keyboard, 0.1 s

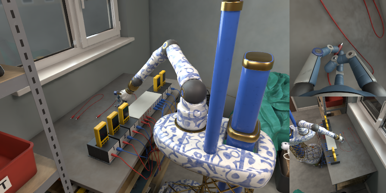R -220 727 1253, -60 79 13, 3 -14 99, 11, tips 0 -5 142, -18 -11 95, -5 13 146. Base. Camera 1501, -2 47 88, 100 4 0

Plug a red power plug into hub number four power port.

> thumb 0 -2 1
